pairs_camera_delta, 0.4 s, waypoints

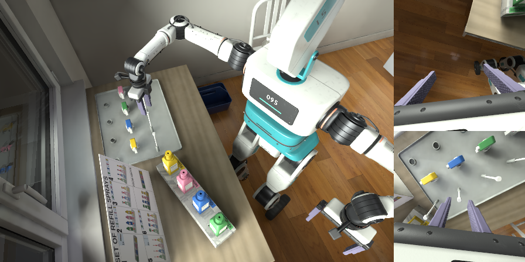R -237 -106 1249, 2 56 83, 33 -79 52, 44. L 426 333 867, 2 56 83, -66 -61 43, 128. Base. Camera 1168, -2 -56 -83

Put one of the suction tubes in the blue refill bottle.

R: position x=+1 y=+16 z=+22 rotation rx=+0.0 ry=-0.1 rz=+0.0 grip=-14 | L: position x=+0 y=+0 z=+0 | base forward=+0 left=+0 turn_left=+0.0
